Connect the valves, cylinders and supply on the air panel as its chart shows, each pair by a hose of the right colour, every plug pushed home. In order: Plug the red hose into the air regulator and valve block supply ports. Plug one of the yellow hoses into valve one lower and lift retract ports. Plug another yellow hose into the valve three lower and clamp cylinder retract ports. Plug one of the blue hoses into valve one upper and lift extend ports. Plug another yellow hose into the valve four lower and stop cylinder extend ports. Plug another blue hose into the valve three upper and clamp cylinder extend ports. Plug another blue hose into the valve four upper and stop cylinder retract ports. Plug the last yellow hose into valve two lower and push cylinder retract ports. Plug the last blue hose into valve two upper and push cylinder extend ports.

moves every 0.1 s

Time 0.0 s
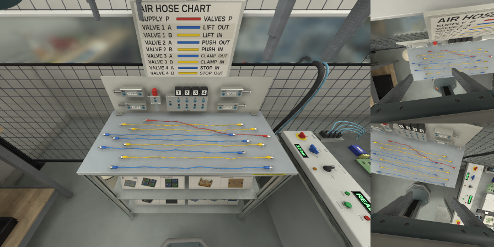C544 R561529330499600500600501504128e628501297 L446519390500600500600500504128e428491315 E498544

R499499499 L499500497
B504501498
B514504494
B525508490
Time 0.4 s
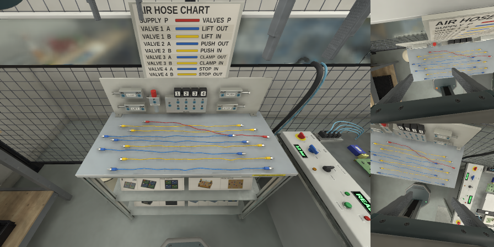C544 R561528331499600501600501504128e628502298 L446518390500600501600500504128e427491316 E498544

B531509488
B529508489
B520506492
hold
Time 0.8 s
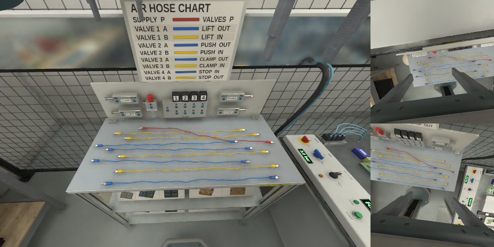C545 R561529330499600499600501504128e629501294 L446520389500600499600500504128e429490312 E498544

hold
hold
L500500497
hold
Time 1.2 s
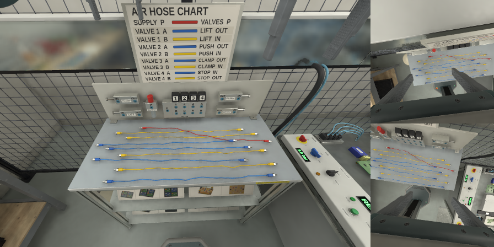C544 R561528330499600501600501504128e628502298 L446518389500600501600500504128e427490317 E498544

hold
hold
hold
hold
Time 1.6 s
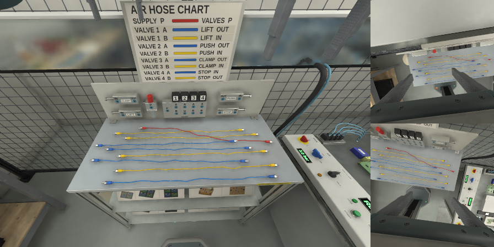C544 R561529330499600500600501504128e628501296 L446519389500600500600500504128e428491315 E498544

hold
hold
hold
hold
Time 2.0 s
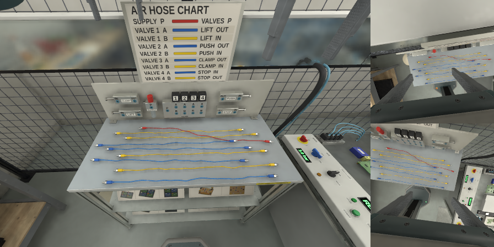C544 R561529330499600500600501504128e628501297 L446519390500600500600500504128e428491316 E498544

R499499498
Re501499502 Le496498501
R499499497e502497502 Le492495501
Re503495502 Le488492501
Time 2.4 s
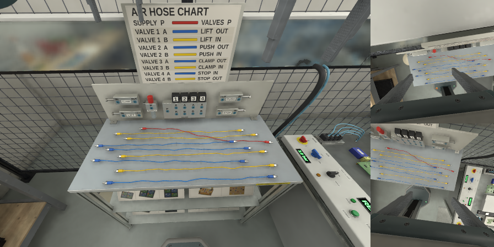C544 R561530330499600500600501504128e629502297 L446521389500600500600500504128e426491315 E498544

Re504494503 Le487490501
Re504493503 L499501498e485488501
Re505491503 Le484487501
Re506490502 Le483485501
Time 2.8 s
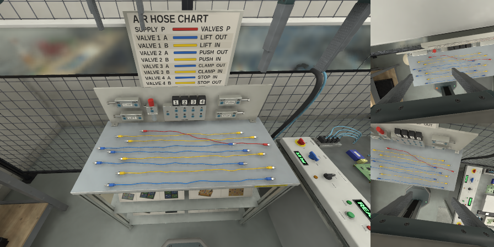C544 R561536330499600500600501504128e630505297 L446527389499600500600501504128e420492314 E498544

Re506489503 Le483484502
Re506488503 Le484483502
Re506487503 Le485484503
Re506487503 Le486484503
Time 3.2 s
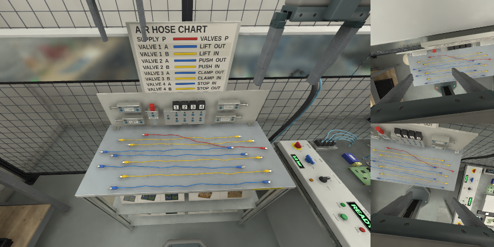C544 R561545330499600500600501504128e633510297 L446535389500600500600500504128e414494314 E498544

Re506487503 Le487484504
Re506487503 Le488484504
Re505487503 Le489484504
Re505487503 Le490484504
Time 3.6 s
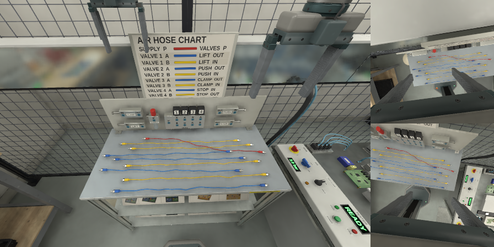C544 R561554330499600500600501504128e635514298 L446544389500600500600500504128e409497314 E498544

Re505487503 Le491484504
Re505487503 Le492485504
Re504488503 Le493486504
Re503489503 Le495488504
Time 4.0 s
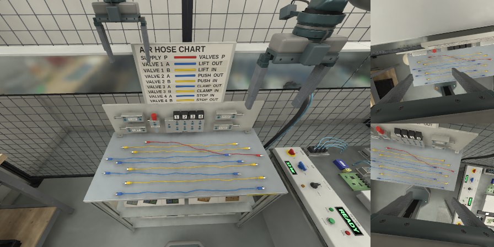C544 R561563330499600500600501504128e637518298 L446553389500600500600500504128e405500315 E498544

Re502491502 L499498498e496491504
Re502493502 Le498493504
Re501494502 Le499495504
R499498499
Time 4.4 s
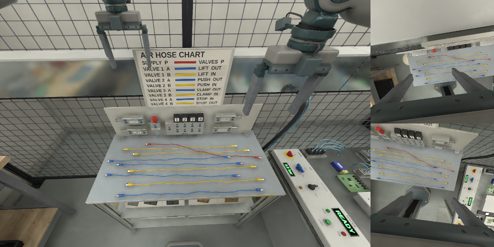C544 R561568330499600500600501504128e638520298 L446558389500600500600500504128e403501315 E498544

hold
hold
hold
E502507
R499498498 E505522
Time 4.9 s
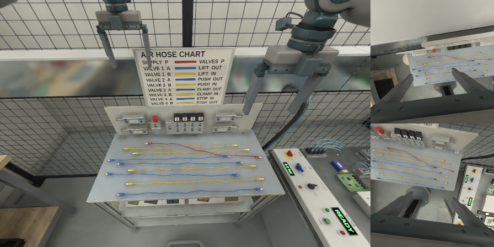C545 R561568330499600500600501503128e638520298 L446558389500600500600500503128e403501316 E498545

E509536
E508536
hold
hold
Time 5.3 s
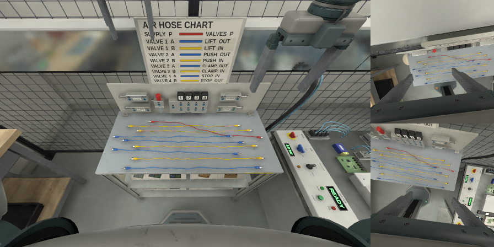C553 R564565329499600500600501500128e640517295 L451555392500600500600500500128e406498320 E500552

hold
hold
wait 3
R502505501501503500500 L499506498500498500500
R506512504501506500492 L499514497501495499492
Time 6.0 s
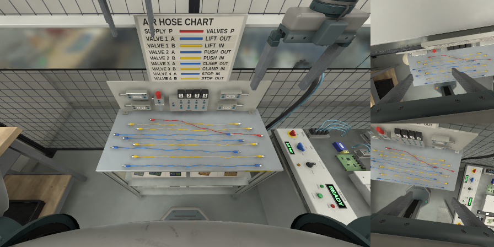C553 R565565330499600500600501500128e640517295 L451555393500600500600500501128e406498321 E500553

R511522508501511500500 L499525495501490498500
R514530511501515500493 L498534494502486498493e484510500
R517538513501519499500 L498543492502483498500e482512500
R519542515502521499494 L498549492502481497494e482513500
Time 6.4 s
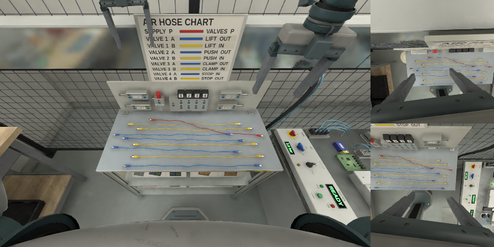C553 R569575333499600501599501484113e643522293 L451566391501600502599499515113e400501320 E500553

R521545515502522499500 L498552491502480497500
R521545516503523499493 L498553491503480497493
R522545516503523499500 L498553491503480497500
R522545517502523499493 L498554490503480497493e488517503
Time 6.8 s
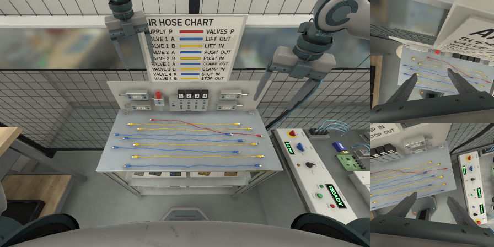C553 R576591339501600503591500458100e647530291 L451585389503600505593495538100e394506320 E500553

R521545517502523499500 L498553491503479497500e490516503
R521545517502522499493 L499553491503479498493
R521545516503522498500 L498554491503479498500e491526507
R522545516502522498493 L498553491503480498493e491530508
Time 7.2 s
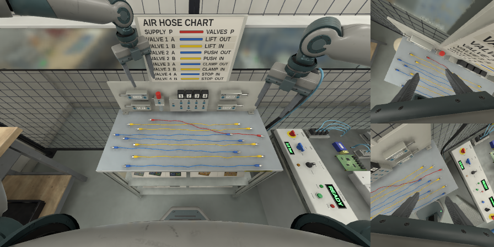C553 R584606345503600504577500436086e649538291 L450603386504599510580491559086e390512321 E500553

R522544516502523498500 L498554491504480499500e493530508
R521544517502523498494 L498553491504480499493e494534509
R521545517502523498500 L498553491504479499500e497534510
R521545516502522498493 L498553491504479499493e499534510
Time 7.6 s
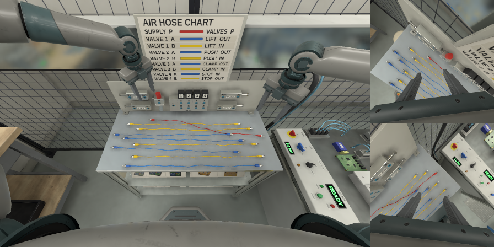C553 R591622351506600504557500418073e649544291 L450622384502599515564488576072e388522323 E500553

R521545517502522498500 L498554491504479499500e499539510
R522545516502522498493 L499554491504479499493e502541511
R521545516502523498500 L499553491504479500500
R521545516501523498493e491516513 L498553494504479500494
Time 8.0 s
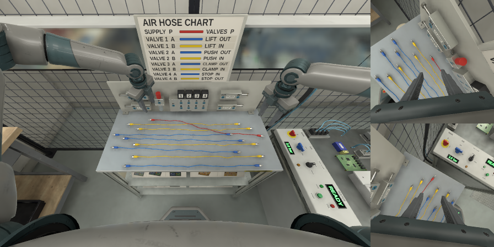C553 R598636357509600503536500407059e648550294 L450638382499598518546484587058e388534326 E500553

R521546516501522498500 L497552500504480500500e508544510
R520546515501522498494 L496550507503480500494
R517548511501522498500e492514510 L495547515503481501500e512551508
R514549507501521498496e488524514 L494543521503482501495
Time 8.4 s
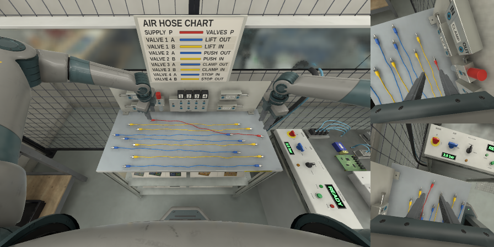C553 R606655363512599500507499400046e645556298 L449658383493598521522481596046e391549330 E500553

R510546504501519498500e488526513 L494538523503484501500
R507542501501516498500 L495531523503486501500
R504532500501512499500 L496523517503489501500
R503522499501508499500 L497515512
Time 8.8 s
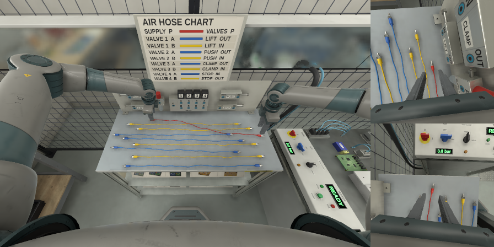C553 R609669364513599498487500401042e642563301 L447669391488597522505479598041e397559332 E500553

L498507505502496500500
R500503498500502499497 L498502502
R499500498500501500497
R499499499500500500497 L499500499500500500500
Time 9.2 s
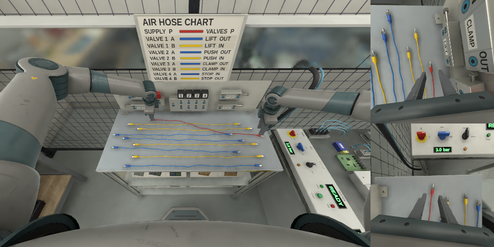C553 R610672364514599498483500401039e641565302 L447671392487596523501477597041e398561332 E500553

R499499499
hold
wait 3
R499498498 L499498498
R498497498 L498498498
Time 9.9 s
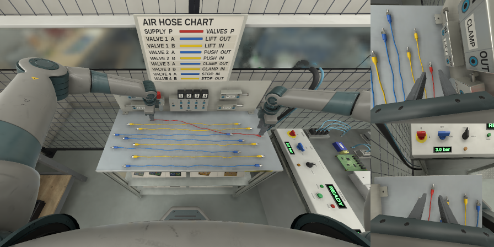C553 R609672364514599498483500401039e641565302 L447672392487597522502478597041e398561332 E500553

L498498498
hold
hold
R501507499500501500491 L499507500500500500488
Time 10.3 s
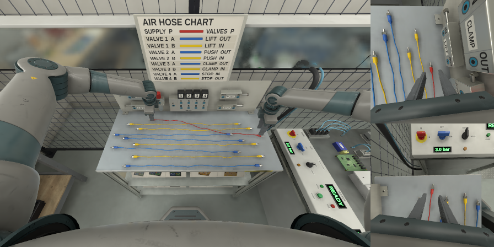C553 R609672364514599498483500401039e641565301 L446671392487597522502478597041e398561332 E500553

R504516499500502500483 L498516501500499500481
R505526499 L497525502e511518502
R505529499 L496527503e512519502
R504525498 L496524503
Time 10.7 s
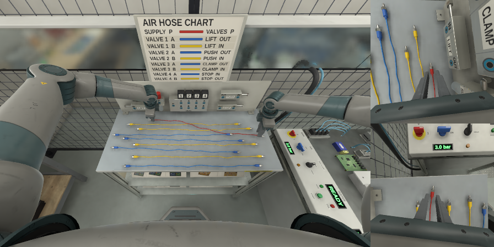C553 R611681364514599497482500402022e640569302 L446680393486597522501478598022e400566333 E500553

R503518498 L497518502
R501509498 L497509501
R500503499
hold
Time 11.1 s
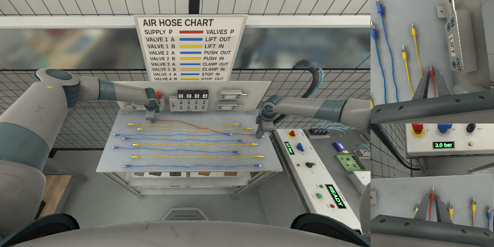C553 R612684363514599497482500402022e639571303 L445684394486597522501478597022e401569333 E500553

hold
hold
R499499499500500500478 L499500499500500500478
hold
hold
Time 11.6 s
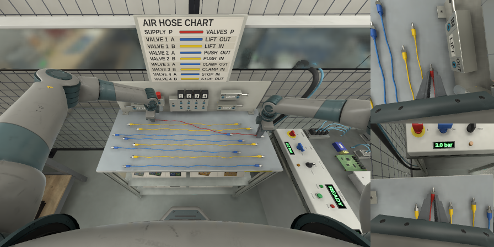C553 R612685363514599497482500402011e639572303 L445684394486597522501478597011e401570333 E500553

hold
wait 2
R497490499500499500500 L501492497500502500500e496502498
R494481500501497500500 L502485495500504500500e489502495
R486468501501493499500 L502477492501508500500e485495495
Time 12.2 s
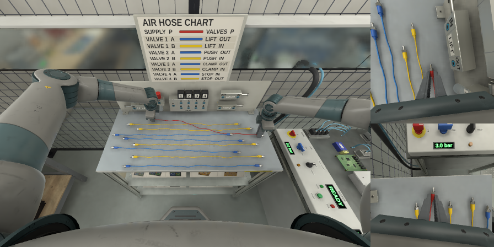C553 R611682363514599498483500401011e639570302 L445682393487597522503478597011e400569332 E500553

R477459501502489499500 L503473490501511500500e484488495
R465455502502485499500 L504473487501515500500e485483496
R457454503503481500500 L504476486500517500500e486483496
R451457504503479500500 L505479485500519499500
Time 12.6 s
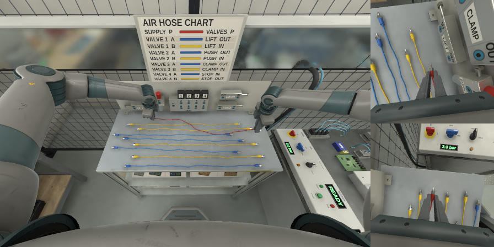C553 R601668365514599503499503400011e640564303 L447673390490596526518476596011e394564330 E500553

R447461504503478501500e487482517 L505480485500519499500
R443468504503478501500 L505480484500519499500
R440474504503477501500 L504480484501519500500
R437483504503477501500 L504481484501520500500
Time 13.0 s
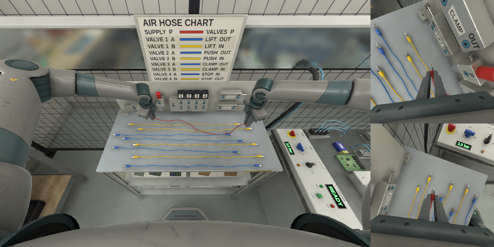C553 R583657366512599510525507403011e636558309 L449667385497596527539476589011e388559328 E500553

R435491505503478501500e469500529 L504481484500520500500
R434496506503478502500e466500530 L505480484500520500500
R433498506503478502500 L505480484500519499500
R433499505503478502500 L506480485500519499500e489484494
